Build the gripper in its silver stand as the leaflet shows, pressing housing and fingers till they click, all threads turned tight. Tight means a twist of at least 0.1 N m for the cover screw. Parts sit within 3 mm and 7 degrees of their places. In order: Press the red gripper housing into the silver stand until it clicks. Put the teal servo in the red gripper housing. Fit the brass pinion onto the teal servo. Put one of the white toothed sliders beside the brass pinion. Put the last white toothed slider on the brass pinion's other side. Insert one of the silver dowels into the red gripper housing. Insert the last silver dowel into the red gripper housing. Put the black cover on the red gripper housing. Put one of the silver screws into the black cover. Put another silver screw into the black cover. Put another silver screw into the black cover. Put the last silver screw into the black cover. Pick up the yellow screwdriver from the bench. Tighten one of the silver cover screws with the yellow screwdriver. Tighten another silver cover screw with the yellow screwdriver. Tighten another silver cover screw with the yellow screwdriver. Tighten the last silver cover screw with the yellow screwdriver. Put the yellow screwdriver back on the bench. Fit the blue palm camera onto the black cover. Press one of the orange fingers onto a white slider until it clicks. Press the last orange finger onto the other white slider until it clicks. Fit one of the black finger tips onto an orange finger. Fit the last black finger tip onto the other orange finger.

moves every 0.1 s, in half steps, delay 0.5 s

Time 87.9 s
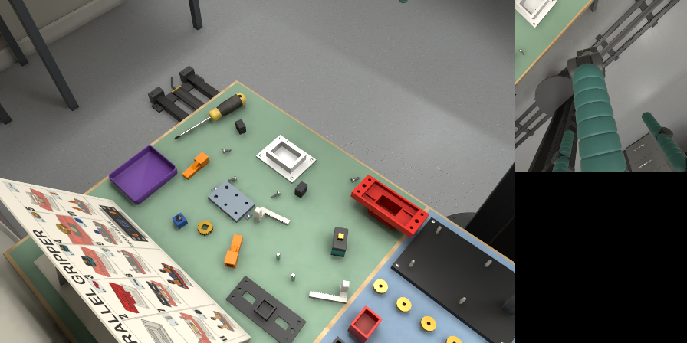C554 R549624446501600500426500567127e586519414

hold
R500504500
R500514500e500514500
R500528500e502530499
R500542500e500542500
R500552500e496546502
R500550500e496544502
R500544500e498542501
R500540500e500540500
R500540500e500540500
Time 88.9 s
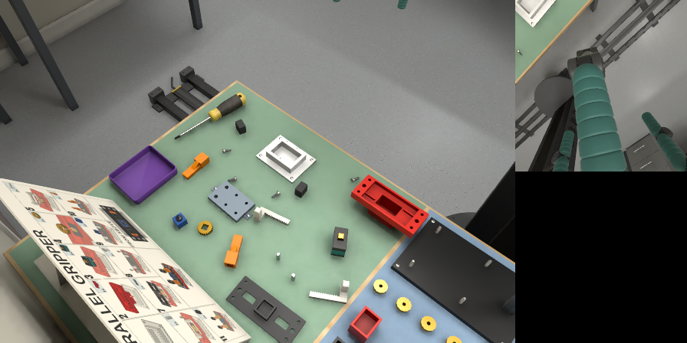C554 R549628446501600500426500567127e586522414

R500540500e500540500
R500538500e502540499
R500542500e502542499
R500542500e500542500
R500542500e500540500
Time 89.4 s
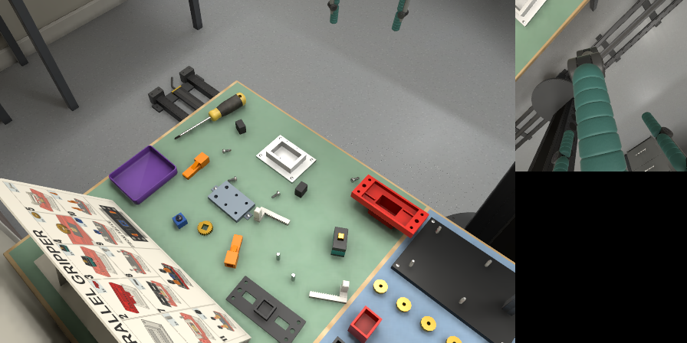C554 R549641446501600500426500567127e586533414

R500534500e502538499
R500522500e505532496
hold
hold
R500500500
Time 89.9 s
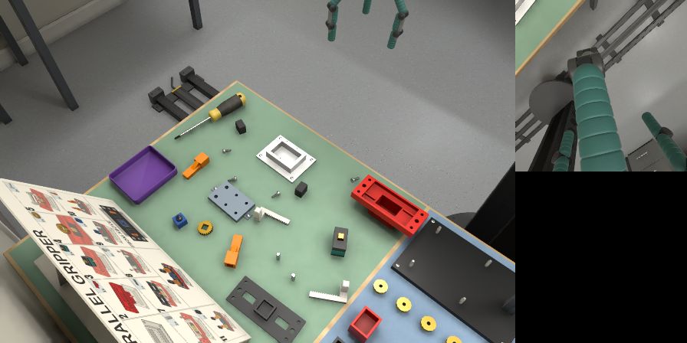C554 R549652446501600500426500567127e586545414

hold
hold
R500496485
R503492466500506500496
R505502435500526500500
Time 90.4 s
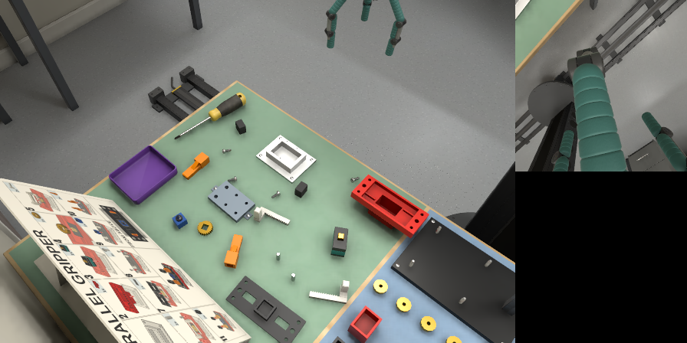C554 R549656446500600500426500567127e586551414

R506516413500548500494
R507524408500564500500
R507522419499574498497
R506522426499580498500
R504522429500582500500
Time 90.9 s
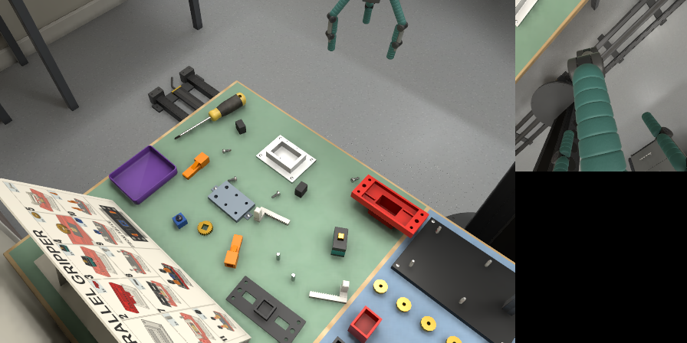C554 R549655441500600500429500570126e587549411

R504520427500580500500
R506520426500580500496
R506520428500580500500
R506522428497580499496
R504522427497580499500
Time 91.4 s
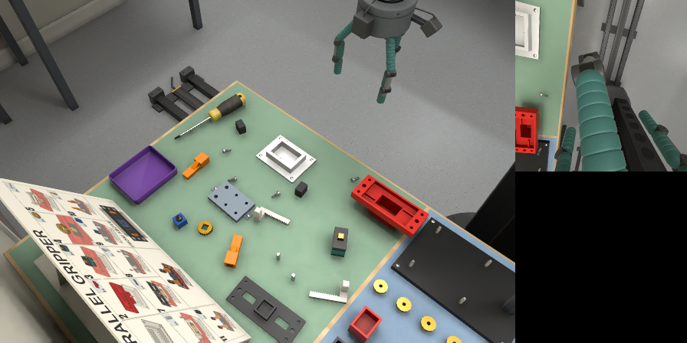C554 R551661419500600500485500599118e586546396

R506522426500580500500
R506520428500580500500
R506520428500580500495
R504520429500580500500
R505520424500578500496
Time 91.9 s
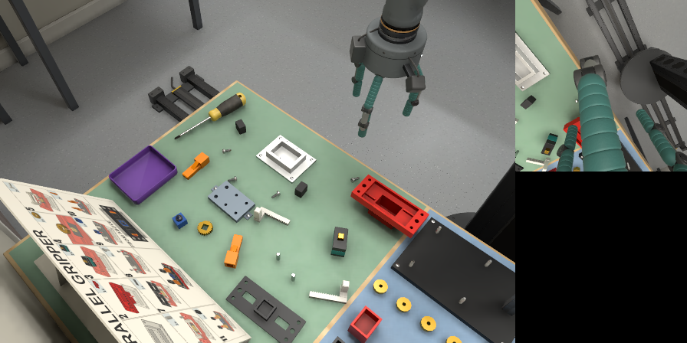C554 R553667400500600500557500582111e585546383

R505524415500574500500
R507526410500564500500
R507522423500542500500
R505514446500520500500
R502506473
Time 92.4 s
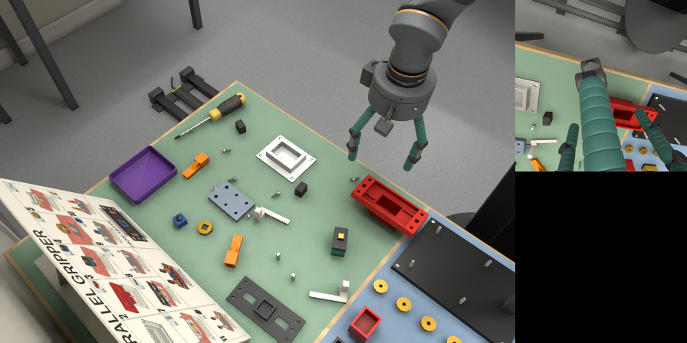C554 R555672380500600500598500522105e583548370

R501502491498500501497
hold
hold
hold
hold
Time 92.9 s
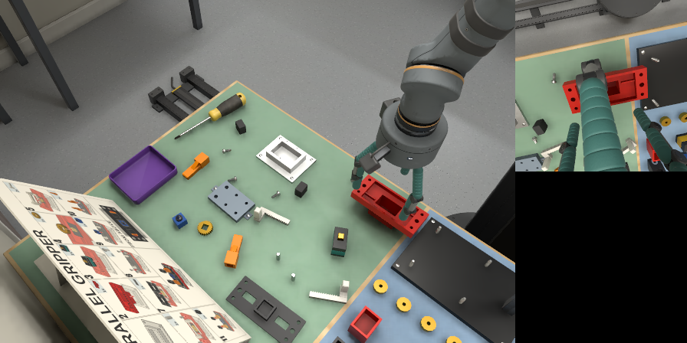C554 R556677361500600501598500481104e582551356

R499500503
hold
hold
hold
R491512495502498499500
R483526490
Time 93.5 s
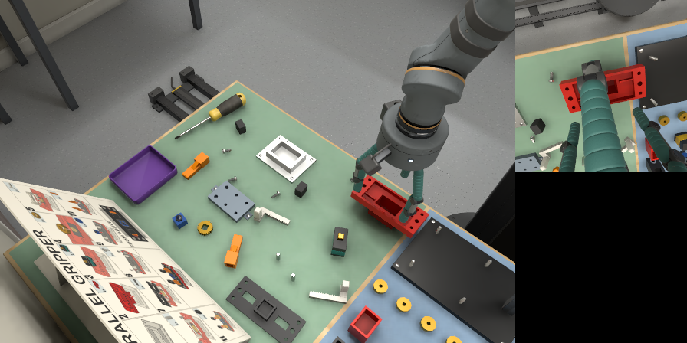C554 R556678361500600500598500481101e582551355

R485538489502500499500
R490542496
R497532499
R498518501500500500500
R500506500
